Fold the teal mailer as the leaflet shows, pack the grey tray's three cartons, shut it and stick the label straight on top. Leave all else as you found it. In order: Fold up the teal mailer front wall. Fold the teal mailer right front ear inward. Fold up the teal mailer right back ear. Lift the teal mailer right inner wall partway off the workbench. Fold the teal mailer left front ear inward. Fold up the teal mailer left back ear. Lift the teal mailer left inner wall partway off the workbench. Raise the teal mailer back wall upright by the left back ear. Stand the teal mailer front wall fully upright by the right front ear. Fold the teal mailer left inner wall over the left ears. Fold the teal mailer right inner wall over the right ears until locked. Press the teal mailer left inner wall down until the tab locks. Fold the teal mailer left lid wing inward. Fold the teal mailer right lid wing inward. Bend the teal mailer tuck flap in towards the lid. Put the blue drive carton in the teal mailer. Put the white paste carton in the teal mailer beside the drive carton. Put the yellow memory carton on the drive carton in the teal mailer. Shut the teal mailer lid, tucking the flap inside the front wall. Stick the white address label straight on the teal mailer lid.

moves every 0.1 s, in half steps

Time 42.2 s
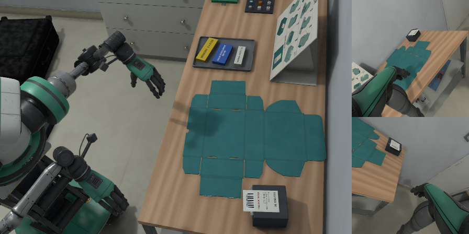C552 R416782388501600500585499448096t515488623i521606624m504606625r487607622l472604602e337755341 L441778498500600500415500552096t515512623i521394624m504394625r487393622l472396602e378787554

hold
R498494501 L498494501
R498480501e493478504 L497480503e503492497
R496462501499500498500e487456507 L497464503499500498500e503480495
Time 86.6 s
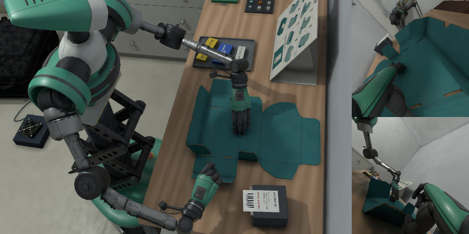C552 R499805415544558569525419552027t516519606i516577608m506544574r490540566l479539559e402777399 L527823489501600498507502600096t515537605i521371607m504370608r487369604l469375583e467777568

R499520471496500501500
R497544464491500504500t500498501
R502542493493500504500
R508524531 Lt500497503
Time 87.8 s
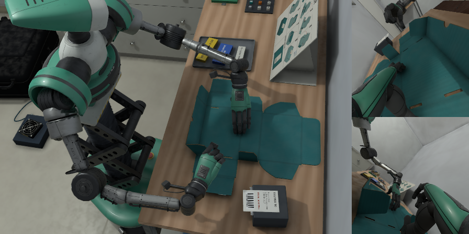C552 R502797432542561567527421555029t516516607i516577608m506544574r490540566l479539559e398779399 L527823489501600498507502600096t515537605i521371607m504370608r487369604l469375583e467777568

R517462574487500505500 Lt499496503
R517470574487500507500 Lm500505503
R513482548
R507494517496500501500
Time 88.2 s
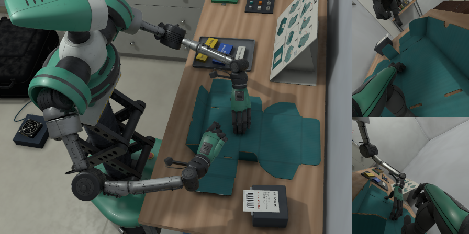C552 R505791446540568562530427561029t516516607i516577608m506544574r490540566l479539559e399777398 L526823489501600498507502600096t515537605i521371607m504370608r487369604l469375583e467777568

hold
hold
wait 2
R504502499 Lm501505504
R506502498
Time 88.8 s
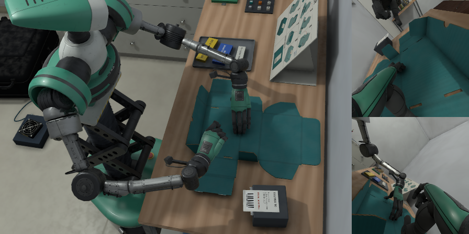C552 R505791445540568561530427562029t516516607i516577608m506544574r490540566l479539559e399777398 L526823489501600498507502600096t515537605i521371607m504370608r487369604l469375583e467777568

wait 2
R502502499 Lt500496503
hold
R500512484495500505500
R494526454483500513500
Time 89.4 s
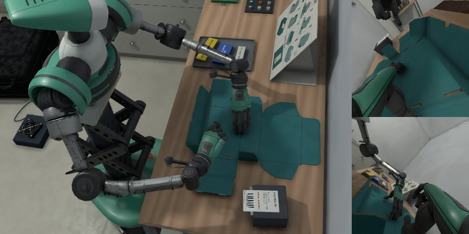C552 R505791445540568561530427562029t516516607i516577608m506544574r490540566l479539559e400776398 L527823489501600498507502600096t515537605i521371607m504370608r487369604l469375583e467777568

R490538432472498518500
R489540426468498519500e505460472
R489544426468498521500e508462477
R489548426468498521500e510468483 Lt500497503
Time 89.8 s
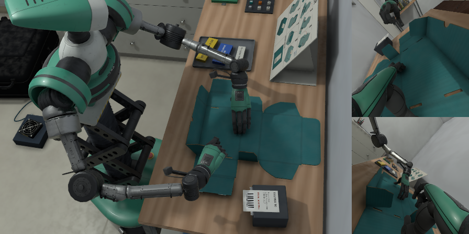C552 R502800430528585545538447576029t516516607i516577608m506544574r490540566l479539559e400769392 L527823489501600498507502600096t515537605i521371607m504369608r487369604l469375583e467777568

R489554426470496520500
R489562426470498520500
R491568434472498518500
R493568444473498515500
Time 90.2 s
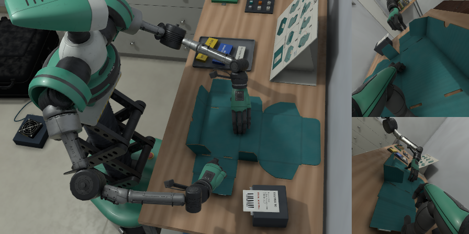C552 R499813414515595527542470585029t516516607i516577608m506544574r490540566l479539559e403766392 L527823489501600498507502600096t515537605i521371607m504370608r487369604l469375583e467777568

R497560464484498510500 Lm500505504
R501544489496500501500
R503528510509500494500
R504510515516500490500
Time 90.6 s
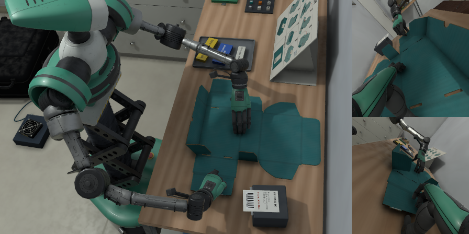C552 R498822410513597522542474587029t516516607i516577608m506544574r490540566l479539559e405768394 L527823489501600498507502600096t515537605i521371607m504370608r487369604l469375583e467777568

R504500514523502486500
R503496505529502484500
R501494498530502482500t500501499 Lm501505504
R499492498532502481500
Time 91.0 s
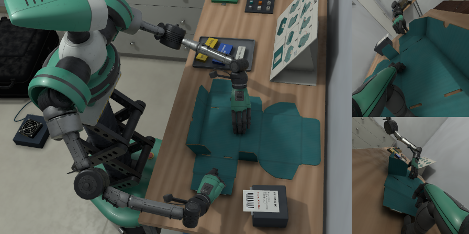C552 R498820412524590538539456581029t516516607i516577608m506544574r490540566l479539559e404771395 L526823489501600498507502600096t515537605i521371607m504370608r487369604l469375583e467777568

R499490498532502481500e499516511
R501488498534502481500
R501486496534502481500
R501484496534504481500
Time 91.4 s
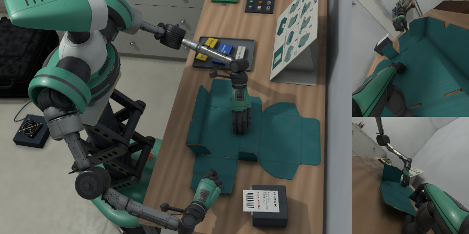C552 R498816411535575555533434568028t516517606i516577608m506544574r490540566l479539559e404774398 L527823489501600498507502600096t515537605i521371607m504370608r487369604l469375583e467777568

R500478500533502483500
R502468508529502484500
R505460517522500490500
R507460525513500495500t500499500 Lt500496503
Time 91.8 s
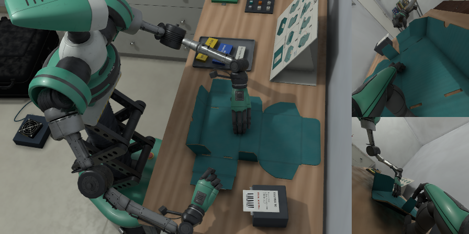C552 R498810413543559568526419553028t516517606i516577608m506544574r490540566l479539559e404777400 L527823489501600498507502600096t515537605i521371607m504370608r487369604l469375583e467777568

R508464531
R509472535504500499500
R509486533506500498500
R509508525506500498500
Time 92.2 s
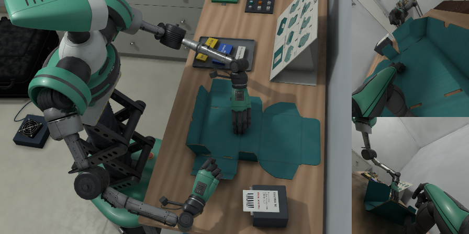C552 R500803420544556570524417550029t516516607i516577608m506544574r490540566l479539559e401779400 L527823489501600498507502600096t515537605i521371607m504370608r487369604l469375583e467777568

R508512523t501500500 Lm501505503
R509500527498500501500
R510478537492500502500
R513464550491500504500
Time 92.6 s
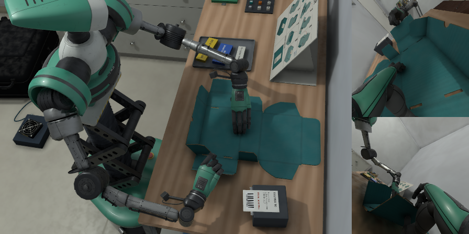C552 R501802424545557569524418551030t516515607i516577608m506544574r490541566l479539559e400780401 L527823489501600498507502600096t515537605i521371607m504370608r487369604l469375583e467777568

R517458564491500506500t501502500
R519462573490500509500t501503499
R520472584490500509500m500498499
R523482589489500507500t503504499m500496498
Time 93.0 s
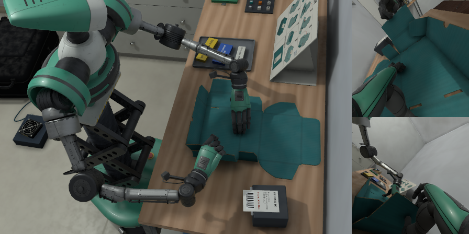C552 R503792436542565563528424559032t515515607i516577608m506547575r490540566l479539559e398778398 L526823489501600498507502600096t514537605i521371607m503370608r487369604l469375583e467777568

R520496575493500506500m500495498
R513506542m500495498
R505510513m500496499
Rm500496500 Lm501505504
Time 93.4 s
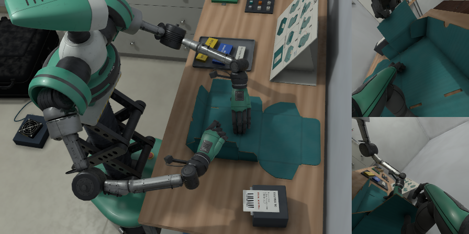C552 R505790445541568561530427562029t517517607i516577608m506544573r490540565l479539559e399778399 L527823489501600498507502600096t515537605i521371607m504369608r487369604l469375583e467777568

Rm500497501
Rr500500502
Rm500498502
Rt500502498 Lt500497503
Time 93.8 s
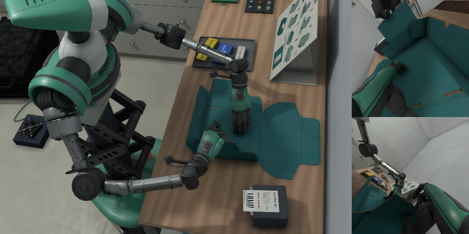C552 R505790445541568561529427562028t517517607i516577608m506543573r490540566l479539560e399778399 L527823489501600498507502600096t515537605i521371607m504369608r487369604l469375583e467777568

R501514489502500501500 L498518501
R494528452510500497500m501498502r499500501 L498506501
R486540417515500494500 L496492501
R482548399517500493500t499498500 L497478503
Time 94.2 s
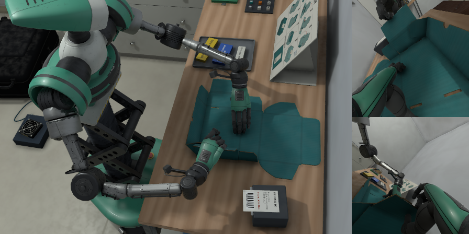C552 R504794437542564564528423558025t517519606i516577608m507542574r490540566l479539560e398779399 L526823489500600499507501600096t515535607i521371607m504371610r487369604l469375583e467777568

R481534404515500494500t499498501m500500502r500500501e504498501 L496466509502500501500t501499501e507486517
R482492424512500497500t499498501m499501500 L495456526500498500500t500502499m500498498
R488450447504500499500m499502499r501500499 L490452542500496500500t500502498m499496497
R493434483491498506500 L486450549500494500500m499496497
